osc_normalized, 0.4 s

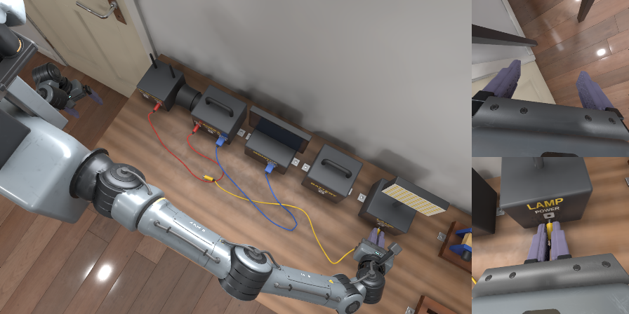R 316 -877 937, 77 0 -64, 0 -100 0, 11. L 253 206 777, 4 -33 -94, -79 57 -23, 94. Base. Camera 20 -575 2110, 24 15 -96, 50 -87 -1

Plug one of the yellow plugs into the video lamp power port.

[0.039, 0.004, 0.004, 0.000, 0.000, 0.000, 1.00, 0.000, 0.000, 0.000, 0.000, 0.000, 0.000, -1.00, 0.000, 0.000, 0.000]
